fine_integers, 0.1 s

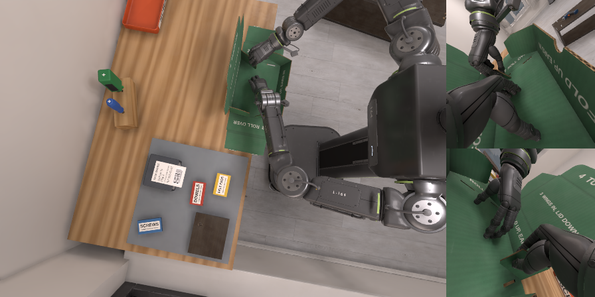R 452 -313 864, 38 7 -92, 69 64 33, 0, tips 10 25 105, 16 35 102, 5 39 51, -9 36 47, -19 35 43. L 420 -209 833, 8 -1 -100, -13 99 -2, 80, tips 14 7 104, 18 -86 105, 3 -87 105, -10 -86 102, -23 -84 88. Base. Camera 564 171 1865, -1 -13 -99, -100 -6 2
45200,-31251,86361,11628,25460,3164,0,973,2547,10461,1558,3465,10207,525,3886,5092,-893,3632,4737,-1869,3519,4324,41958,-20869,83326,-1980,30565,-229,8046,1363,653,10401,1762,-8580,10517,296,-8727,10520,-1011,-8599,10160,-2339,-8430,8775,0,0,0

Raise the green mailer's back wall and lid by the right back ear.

45918,-31262,84903,11740,25574,3279,0,1820,6665,8090,2240,744,7957,527,3742,5352,-905,3645,4717,-1839,3515,4351,42075,-20850,85082,-2398,30622,-468,7577,2763,353,10401,1757,-8517,10521,346,-8474,10589,-1008,-8603,10156,-2354,-8570,8757,-11,11,1
